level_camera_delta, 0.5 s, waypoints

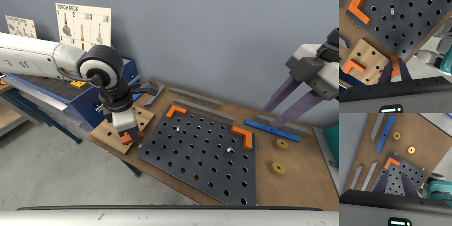R 301 255 206, 0 100 0, -10 0 -99, 45. L -121 364 199, 0 100 0, 38 0 -93, 24. Base. Head 0 50. Camera 1316, 0 77 64, 100 0 0

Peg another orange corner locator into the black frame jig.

R500500500500500500500 L565505453499591500477 B500500500
